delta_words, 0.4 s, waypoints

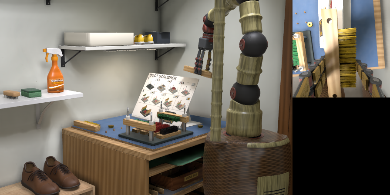R 314 215 2187, -12 99 7, 74 5 67, 62. Base. Camera 541, 0 17 99, 100 -1 0

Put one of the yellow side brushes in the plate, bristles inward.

R left 120 down 43 near 111 tipnear 1 ccw 2 tipright 3 close 10 B500500500
